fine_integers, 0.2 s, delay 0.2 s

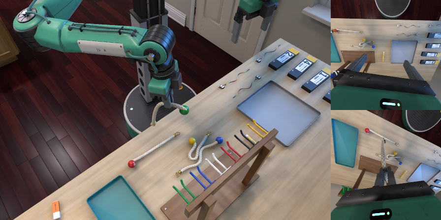R 619 -323 1171, 9 10 -99, -65 76 1, 10. L 583 -6 1275, 0 0 -100, 0 100 0, 110. Camera 1029 -574 1764, -52 31 -80, 51 86 -1
61899,-32279,117142,-10469,28339,876,985,58267,-582,127518,13,-31400,-35,11000

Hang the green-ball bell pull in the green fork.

70572,-38094,117497,-5920,29097,534,0,58264,-544,127513,13,-31406,-15,11000
